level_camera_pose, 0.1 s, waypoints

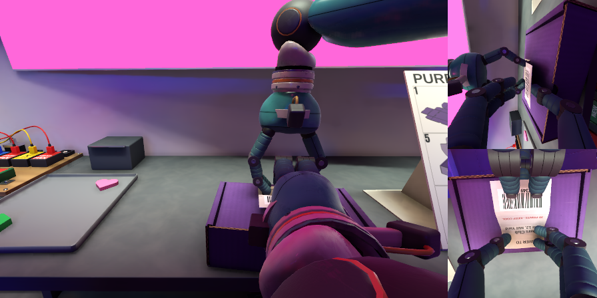R 97 162 327, -3 100 -9, -99 -2 13, 36, tips 0 -27 146, 12 27 147, -12 26 146. L 82 142 248, 17 28 94, -4 96 -28, 23, tips 0 21 146, 12 -18 147, -12 -19 146. Base. Head 0 17. Camera 247, 0 29 96, 100 0 0
R524541332497600491401498513036t500500500i500500500m500500500 L520535312517528594496596472023t500500500i500500500m500500500 B500500500 E500500

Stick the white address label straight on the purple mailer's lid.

R525543332499599490401500513038i500499500m500504502 L520536309516528595497596472021t500498500i500500499m500500501 E499500
